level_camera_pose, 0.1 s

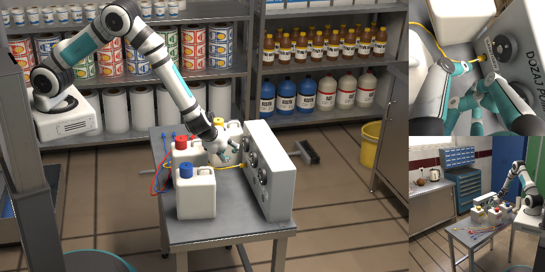R 77 910 1494, 40 75 53, 61 21 -76, 37, tips 0 -26 147, -15 4 116, 16 21 147, -16 22 147, 21 8 90. Base. Camera 1071, 0 49 87, 100 1 0
R519727623540575553561521424037t500500500i500500500m500500500r500500500l500500500 B500500500

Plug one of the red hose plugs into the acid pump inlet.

R514718630542577548568508427036t500501499i498503496l499499503
